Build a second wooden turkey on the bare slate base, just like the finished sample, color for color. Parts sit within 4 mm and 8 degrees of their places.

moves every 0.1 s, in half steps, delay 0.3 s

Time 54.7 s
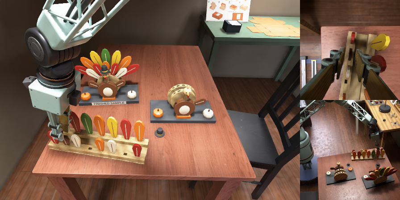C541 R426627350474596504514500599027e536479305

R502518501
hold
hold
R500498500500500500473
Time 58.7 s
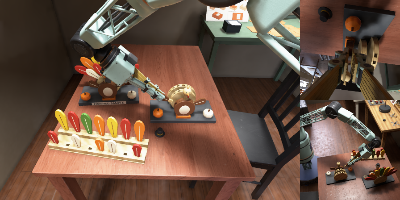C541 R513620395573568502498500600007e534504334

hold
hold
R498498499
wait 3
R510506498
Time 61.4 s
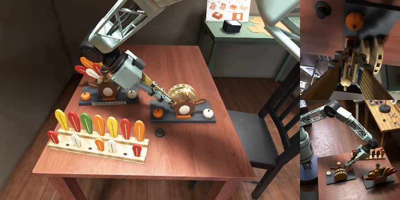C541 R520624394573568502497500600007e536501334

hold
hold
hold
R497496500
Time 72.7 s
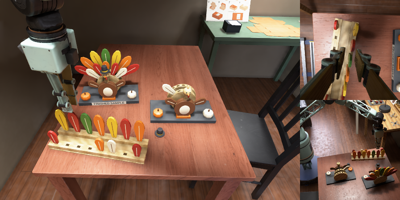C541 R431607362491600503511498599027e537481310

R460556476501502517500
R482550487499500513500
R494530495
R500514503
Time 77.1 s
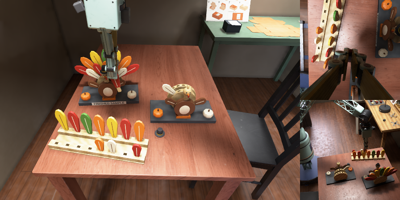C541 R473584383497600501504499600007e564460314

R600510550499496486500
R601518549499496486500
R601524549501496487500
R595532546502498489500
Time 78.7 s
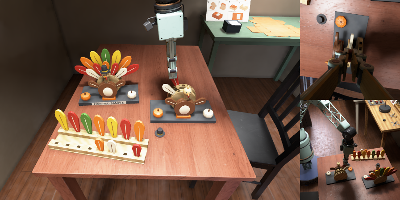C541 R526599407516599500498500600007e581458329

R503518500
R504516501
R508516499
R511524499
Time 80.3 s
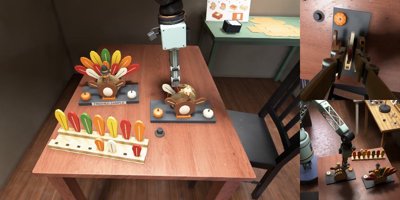C541 R529608407515599500498500600024e580460331

R433462458500502506503
R422480437502504510500
R419494429501504511500
R419502426501506514500
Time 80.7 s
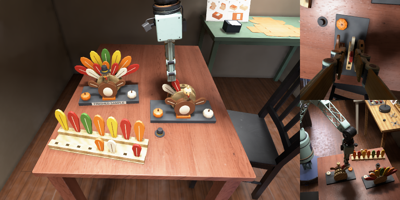C541 R523599404514599500498500600024e580458328

R420506424498506517500
R421508423498506517500
R420512424500506518500
R418516423498506520500
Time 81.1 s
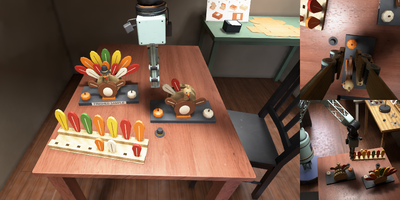C541 R506598390507600502502498600027e576456319

R420516424498506520500
R421520426498506520500
R421522426498506520500
R424526426498506520500
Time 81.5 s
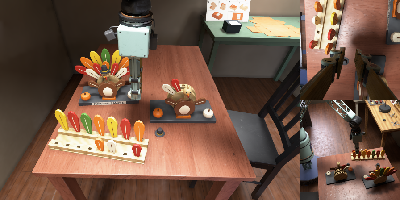C541 R489600374496600502506498600027e572454311

R424532426500504518500
R429542430500504516500
R433548436500504516500
R450556451498504514500
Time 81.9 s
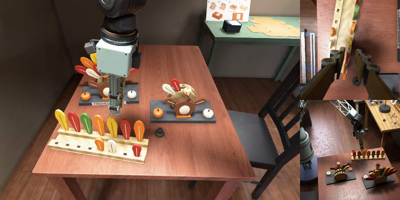C541 R473605359485599503511498599027e568453304

R467558465498502511500
R482550484498502509500
R492540493
R500522500
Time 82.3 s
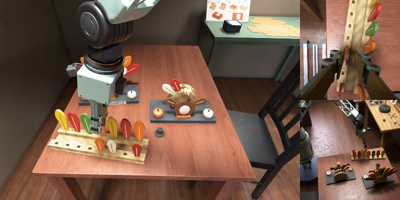C541 R461616347477597504514499599027e560457300

hold
hold
hold
R498522499
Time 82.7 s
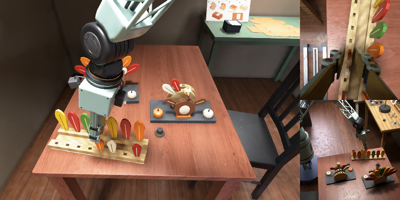C541 R460623346475597504514500599027e556460301

R498540499
R498548499
R501536498
R500520500
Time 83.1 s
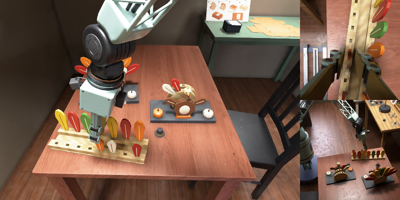C541 R460625346474597504514500599027e556460302

hold
hold
R500500500500500500473
R500500500
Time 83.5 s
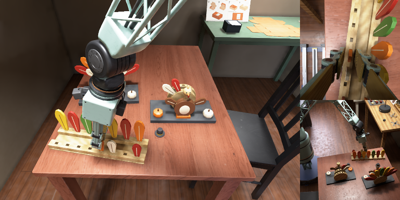C541 R460632345474597504514500599027e552464303

hold
hold
hold
hold
R500496500
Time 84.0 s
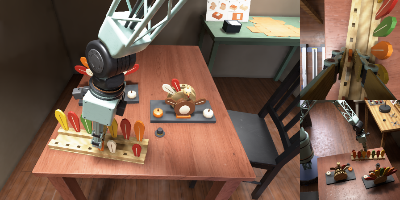C541 R460631345474597504514500599014e552464303

R500472500
R502442501
R509414502
R519404506500498500500
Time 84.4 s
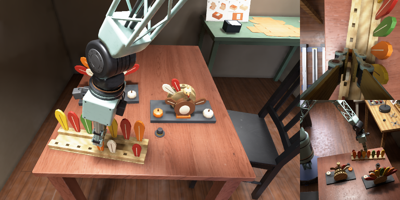C541 R460631345474597504514500599007e552464303

R538402512500496500500
R555404519498496499500
R571414528498496499500
R580424533498496499500
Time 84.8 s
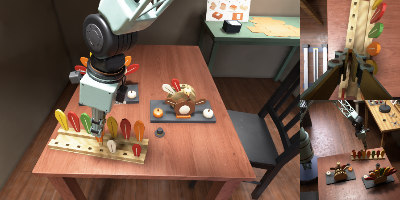C541 R461616346474596504514500599007e561456300

R588436540498496496500
R591442545498494496500
R593450552
R594458556500496497500
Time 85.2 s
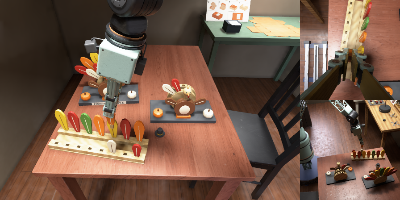C541 R475598351472596503511500599007e577445297

R593466560501494496500
R595472565501494496500
R592478570500496494500
R591484572500496497500
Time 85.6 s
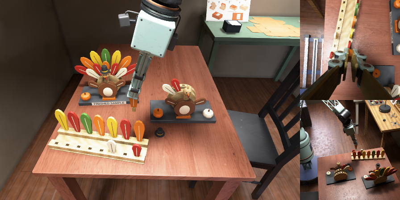C541 R494587361472596502508500600007e592439297

R589492575500496497500
R587498579501496496500
R585506582501496496500
R582516585501496496500
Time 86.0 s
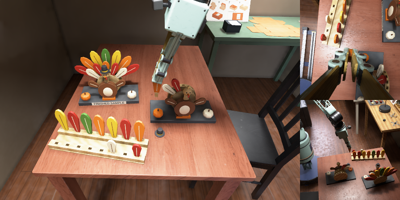C541 R513581375473596500503501600007e603436301

R576528586503496497500
R568538583
R553548570503498497500
R538554554
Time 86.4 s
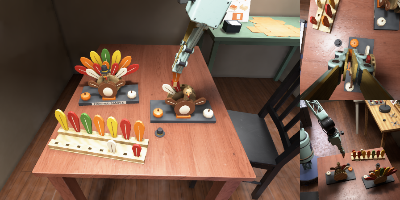C541 R530582391473596499500501600007e609437309

R520552531
R509542514504500498500
R502526504
hold
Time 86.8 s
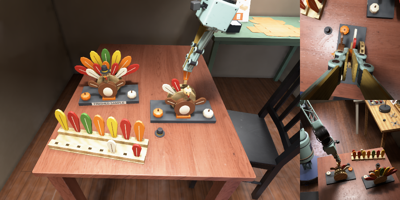C541 R541591406473596498497502600007e610443321

hold
hold
R501510498
R500518497
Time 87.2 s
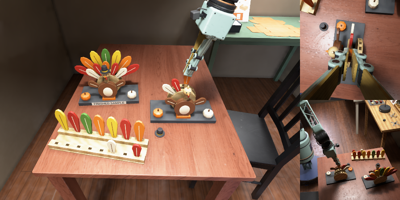C541 R542596407474597499497500600007e609444324

R496522499
R494516500
R497516500
R501518498
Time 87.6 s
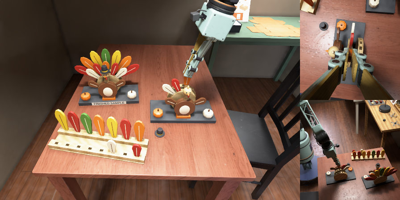C541 R543598407474597499497500600007e609445325

R501526498
R500528500
R500518500
R500506500
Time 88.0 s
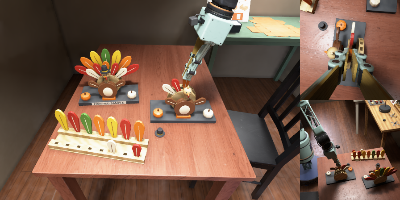C541 R542602407474597499497500600007e608446327

hold
hold
R500504500498500499517
hold
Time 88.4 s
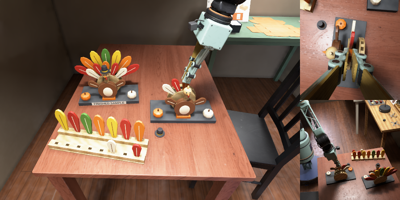C541 R542605407474597500497499600007e607447328

hold
hold
hold
hold
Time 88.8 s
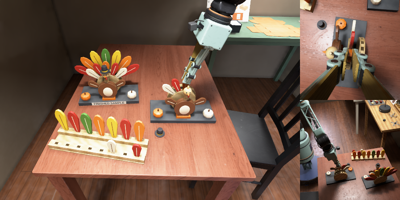C541 R542606407474597499498500600017e607447328

R500482500
R500454500
R489440482
R467450453500502500500
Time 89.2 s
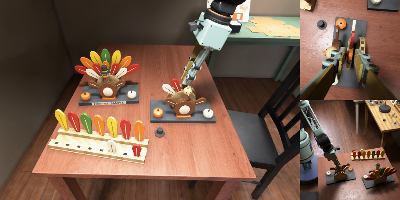C541 R542606407474597499497500600024e607447329

R444474427500504500503
R436492412500506500500
R432506408500506500500
R433512407499506502500
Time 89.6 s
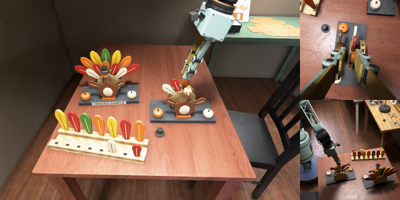C541 R539596403474597500498500600024e608443321

R434516408497506500500
R436520409496506502500
R434522408497506503500
R435526411499506502500
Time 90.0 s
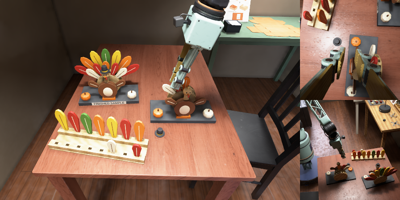C541 R526596384475597502503499600027e603440310

R435530411499506502500
R433534412497506503500
R439540415497506503500
R442550420497504503500
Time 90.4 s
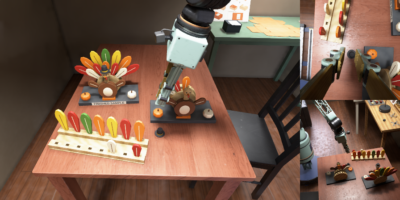C541 R512600366475597503508499600027e596439302

R452558431497504503500
R464564450
R478558470497502503500
R489550488
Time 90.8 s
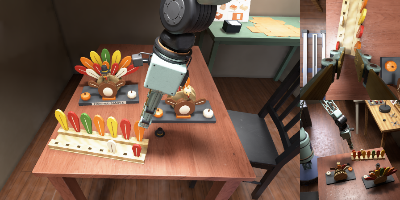C541 R499609348475597504512499599027e586441297

R498530496
R502514501
hold
R500500503500500500500
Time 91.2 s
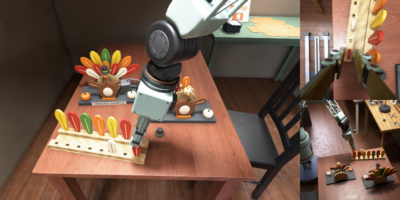C541 R494621340475597504514499599027e576446297

hold
hold
hold
R498520499
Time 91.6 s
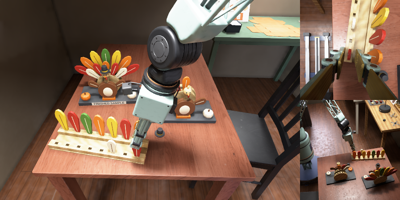C541 R494623341474597504514500599027e575447298

R498540499
R498548499
R501536498
R500520500
